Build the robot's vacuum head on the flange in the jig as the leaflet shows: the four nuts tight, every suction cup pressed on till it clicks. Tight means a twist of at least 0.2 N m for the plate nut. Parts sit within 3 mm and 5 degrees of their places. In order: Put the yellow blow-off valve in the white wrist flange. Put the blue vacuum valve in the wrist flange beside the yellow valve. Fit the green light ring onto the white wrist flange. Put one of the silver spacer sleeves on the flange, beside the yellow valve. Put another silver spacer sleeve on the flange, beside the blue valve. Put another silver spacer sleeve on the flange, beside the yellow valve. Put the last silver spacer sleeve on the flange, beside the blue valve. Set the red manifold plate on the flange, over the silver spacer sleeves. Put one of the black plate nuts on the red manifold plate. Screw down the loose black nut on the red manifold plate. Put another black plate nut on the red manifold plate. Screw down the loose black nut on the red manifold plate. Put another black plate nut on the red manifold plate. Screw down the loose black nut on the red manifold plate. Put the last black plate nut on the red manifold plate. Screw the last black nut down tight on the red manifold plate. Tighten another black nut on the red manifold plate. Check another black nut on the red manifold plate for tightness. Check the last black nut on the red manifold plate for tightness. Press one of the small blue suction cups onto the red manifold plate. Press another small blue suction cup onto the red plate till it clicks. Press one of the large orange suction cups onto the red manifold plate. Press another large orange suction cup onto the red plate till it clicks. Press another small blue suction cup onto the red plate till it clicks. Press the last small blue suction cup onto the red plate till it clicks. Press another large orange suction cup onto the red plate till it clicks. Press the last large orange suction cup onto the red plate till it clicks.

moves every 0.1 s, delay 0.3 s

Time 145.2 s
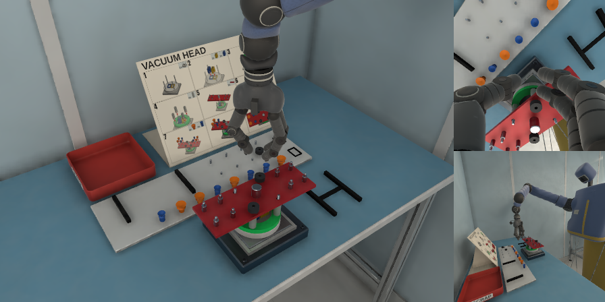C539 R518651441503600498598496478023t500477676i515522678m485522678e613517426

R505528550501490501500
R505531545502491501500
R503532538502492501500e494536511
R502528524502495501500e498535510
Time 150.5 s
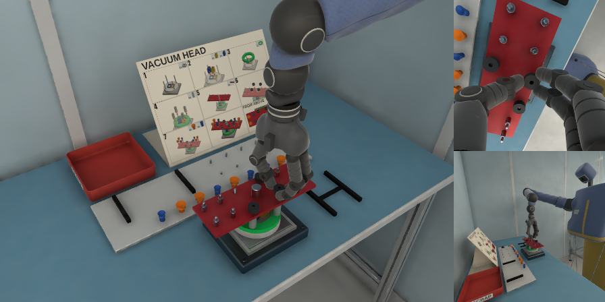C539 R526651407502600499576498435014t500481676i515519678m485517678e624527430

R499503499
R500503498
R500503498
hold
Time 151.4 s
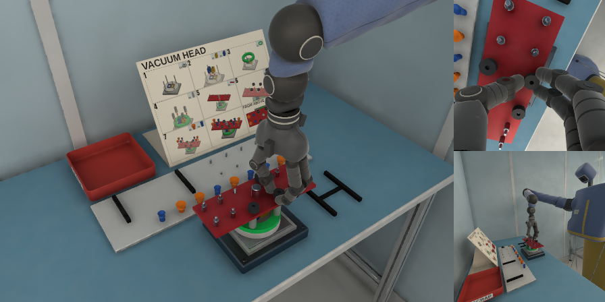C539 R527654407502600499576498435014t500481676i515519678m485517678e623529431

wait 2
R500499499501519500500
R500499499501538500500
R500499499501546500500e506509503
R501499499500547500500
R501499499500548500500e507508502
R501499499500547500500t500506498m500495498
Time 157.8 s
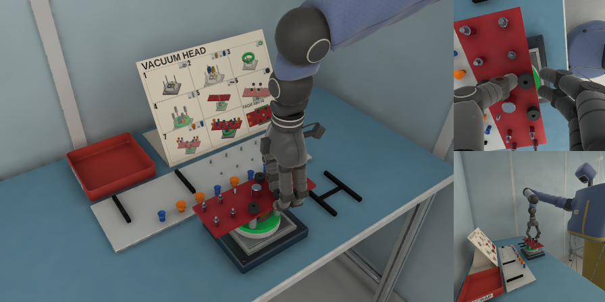C539 R528654405500600500532500405031t500471678i515524678m485524678e624527430

R522499489t500505499e521500498
R520499482t500507498e516499498
R509499477t500509498e503499499
R493499478t500508498
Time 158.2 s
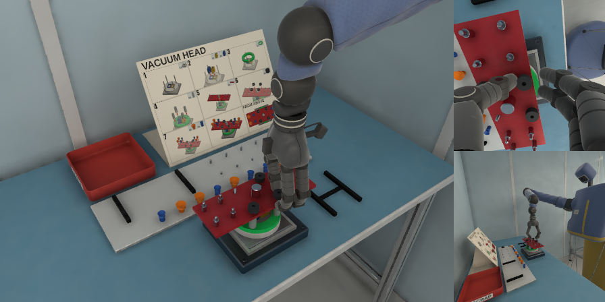C539 R530654405500600500532500405032t500469678i515524678m485524678e626527430

R481499485t500503499
R475499496t500498500
R475499506t500496501
R482499515t500493502
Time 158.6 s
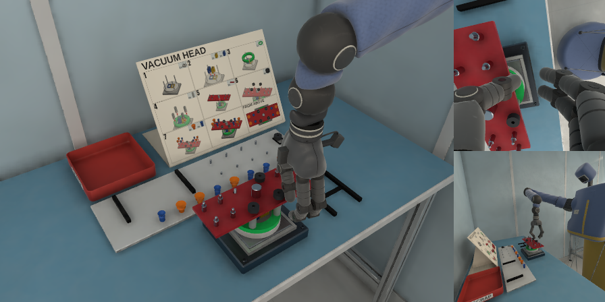C539 R534654397500600500532500405025t500477676i515524678m485524678e627525429

R492500519t500493502
R506499518t500493502e514502500
R518499512t500495501e524501499
R525498502t500499500e528502498
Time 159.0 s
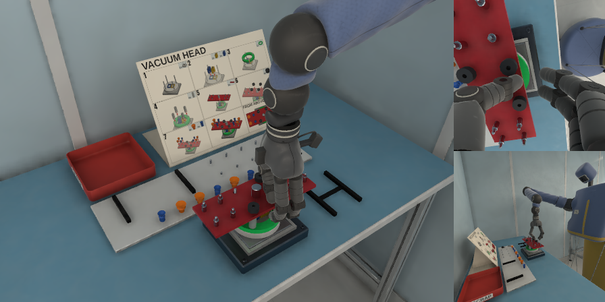C539 R524654399500600500532500405024t500478675i515524678m485524678e618526430

R526499492
R519499483t500506499
R509499478t500508499
R494498479t500509498
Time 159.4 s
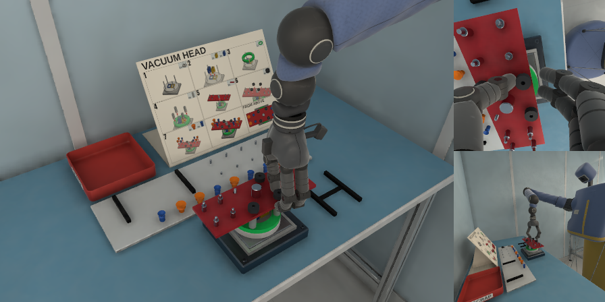C539 R530654404500600500532500405034t500467678i515524678m485524678e626526429

R481498484t500507498
R473499494e474498502
R473500505t500499501
R481500515t500497502
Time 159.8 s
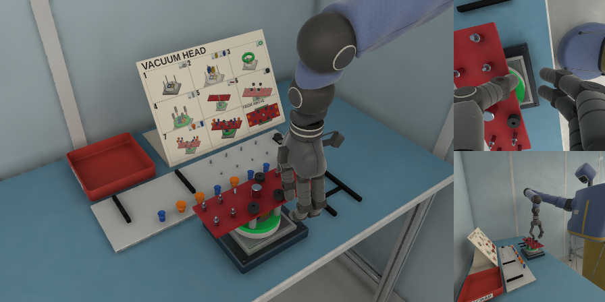C539 R534654397500600500532500405027t500475676i515524678m485524678e628526429

R492500519t500495502
R507499517t500496501
R518498512t500495501
R526498502e529502498
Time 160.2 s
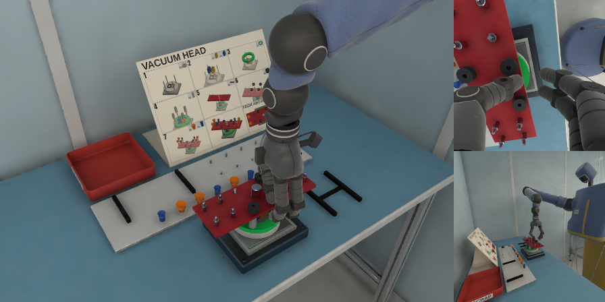C539 R524654399501600500532500405024t500478676i515524678m485524678e618525430

R527499491e525500497
R519499482
R508498477t500507498
R493499479t500507498
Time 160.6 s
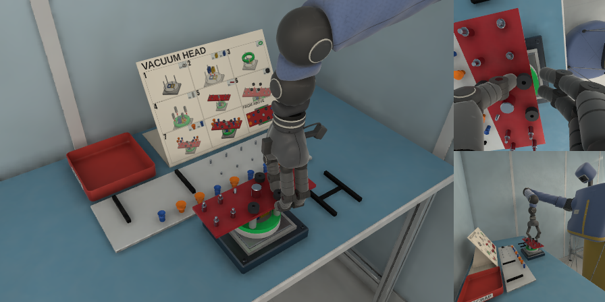C539 R530654405500600500533500405033t500469678i515524678m485524678e626526430

R481499484t500506498
R474499494
R474499505t500498501e479500501
R481500514t500496502e489501501
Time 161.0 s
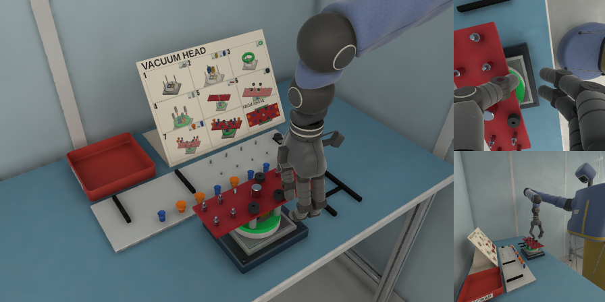C539 R534654397500600500532500405027t500475676i515524678m485524678e627526429

R491499519t500494502e501503501
R506499518t500493502e516505501
R518499513t500494502e525504500
R526499502t500496501
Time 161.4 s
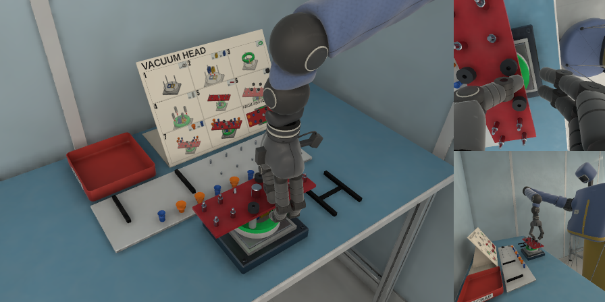C539 R524654399500600500532500405022t500480675i515524678m485524678e618525430

R527499491
R520499482t500504499
R508499478t500507499
R493499479t500508499
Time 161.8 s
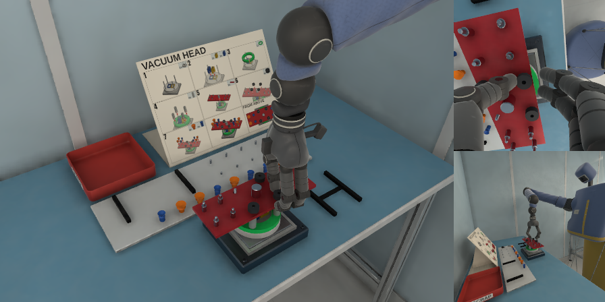C539 R530654405500600500533500405033t500468678i515524678m485524678e626526429

R482499484t500507499e479497501
R473498494
R472499505t500498500
R480500514t500495501
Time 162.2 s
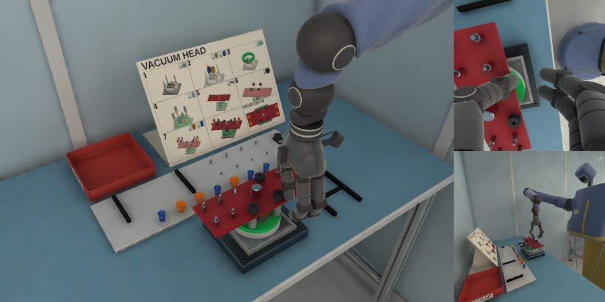C539 R534654398500600500532500405028t500474677i515524678m485524678e627526429

R492500519t500494501
R507498518t500494501
R515498513t500496501
R512498506
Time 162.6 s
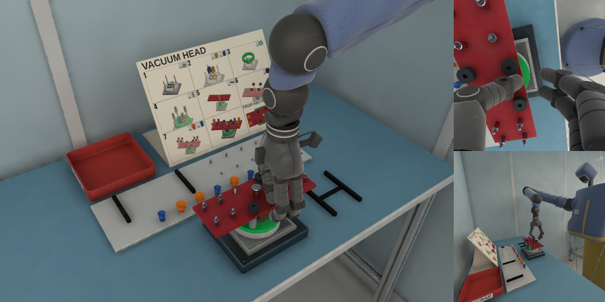C539 R524654399500600500532500405023t500479675i515524678m485524678e618525430

Re505499499
hold
Rt500502499
R499499499500496500500i500501500
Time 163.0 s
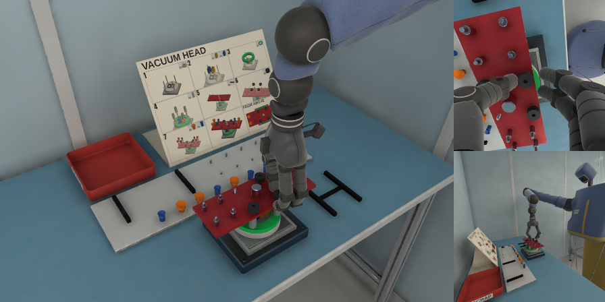C539 R528654405500600500532500405031t500471677i515524678m485524678e624527430

R498500503497481499500t500508497i500496499m500496499
R496500506496467497500t500516495i500489497m500489497e492498500
R496500505497465498500t500523491i500483494m500483494e489494498
R497499500499471499500t500516494i500488496m500488496e493496499
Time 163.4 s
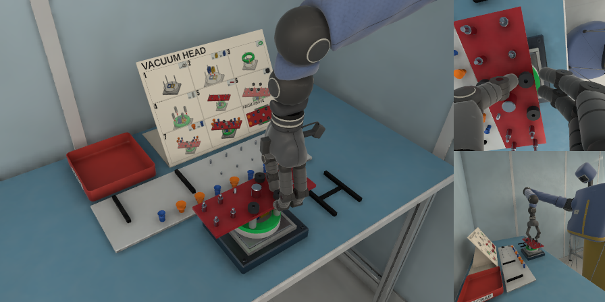C539 R527654405500600500535500406030t500472677i515524678m485524678e624526430

R499498498500484500500
R499498498500494500500t500513494i500489496m500490496
Rt500516493i500486495m500487495
hold
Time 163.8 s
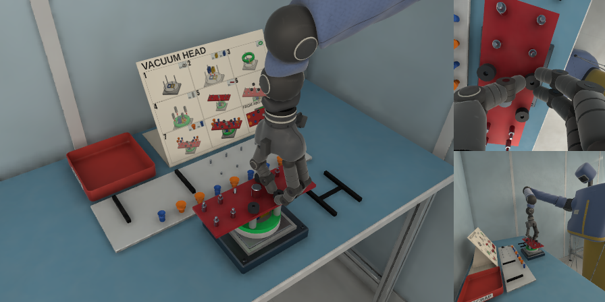C539 R527655407504600497573495432011t500483673i515517676m485517676e620524429

Ri500487496
R500498499500503500500
R500498499501517500500
R500498499501531500500e509508503
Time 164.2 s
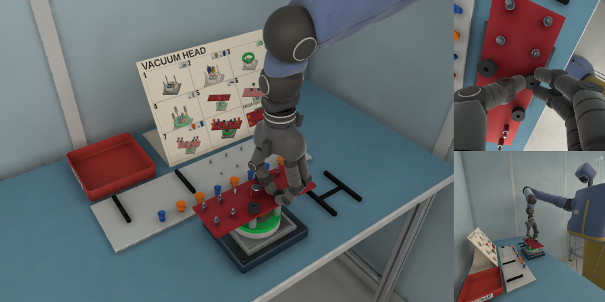C539 R527655407504600497577495436010t500483673i515516676m485516676e619524429

R500498499500537500500
R500499499500538500500e512509503
R501499499501538500500
R501498499501538500500
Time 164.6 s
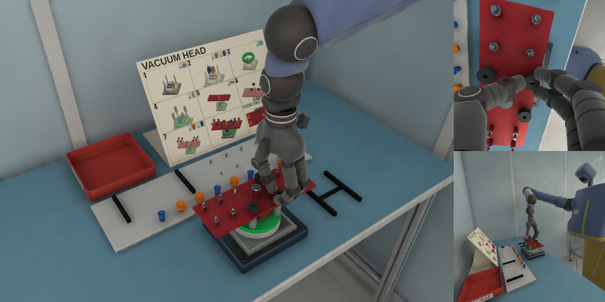C539 R527655408503600496559495420010t500483674i515516676m485516676e621525430

R500499499500539500500e512510503
R500499498500536500500
R500498498501522500500
hold
